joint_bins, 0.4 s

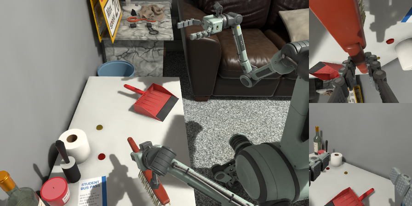R joints -4 38 61 133 -100 72 -8, 457 -452 380, 98 17 -9, 17 -99 -3, 116. L joints 70 20 -67 67 90 -59 -35, 713 -59 108, 21 -66 -72, 95 31 0, 21. Torso joints 59. Camera 744 424 782, -14 -74 -66, -98 18 0

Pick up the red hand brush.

128 128 128 128 128 128 128 255 126 127 135 116 160 95 60 0 128
